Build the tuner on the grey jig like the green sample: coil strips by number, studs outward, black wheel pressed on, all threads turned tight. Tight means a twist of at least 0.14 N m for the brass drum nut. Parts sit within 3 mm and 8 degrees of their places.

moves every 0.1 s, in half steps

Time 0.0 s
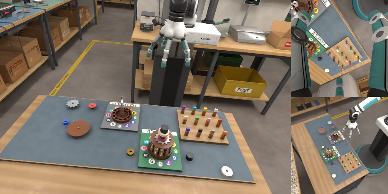C537 R532579433500600500600500496158t500410647i585472647m553573647r447573647l415472647e555463517

R498498502
Ri502499499l498499499
Ri510497495l490497495
Ri519494489l481494489
Ri518494489l482494489
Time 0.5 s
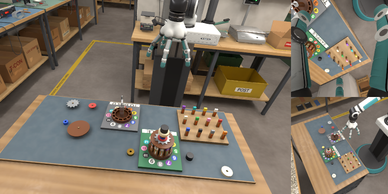C537 R532579433500600500600500496158t500410647i598468640m553573647r447573647l402468640e555463516

Ri516495489l484495489
Ri512496491l488496491
Ri507498494l493498494
Ri504499496l496499496
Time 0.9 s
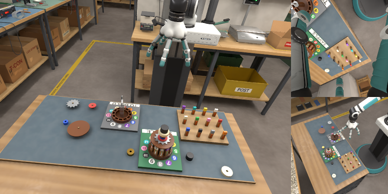C537 R532579433500600500600500496158t500410647i611464630m553573647r447573647l389464630e555463516

hold
B502497500
B509489500
B518478500
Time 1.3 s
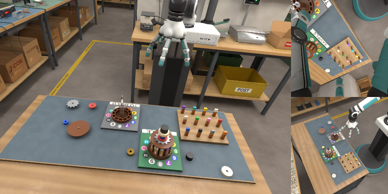C537 R530578431499600500600501496158t500410647i613464629m553573647r447573647l387464629e553463515

B526468499
B532460499
B537455499
B539452500
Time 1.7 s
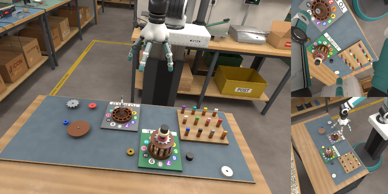C537 R510579417500600500600500495158t500410647i613464629m553573647r447573647l387464629e536463503

B538453500
B535456499
B531462499
B524470500
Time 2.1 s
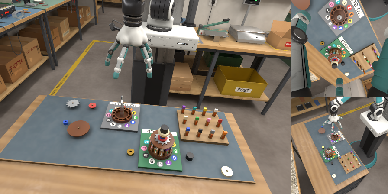C537 R493579405500600500600500495158t500410647i613464629m553573647r447573647l387464629e517463489

B516481500
B507492500
hold
hold
